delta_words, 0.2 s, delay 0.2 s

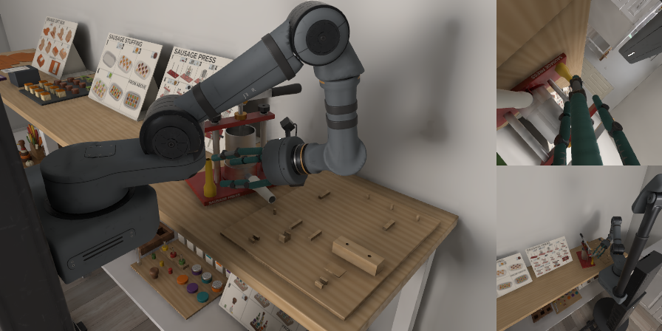R -54 434 801, -79 36 50, -54 -3 -84, 60. Base. Camera 546, 0 47 88, 100 0 0

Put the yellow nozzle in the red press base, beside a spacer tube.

R right 60 up 47 near 38 tipaway 0 open 21 B500500500
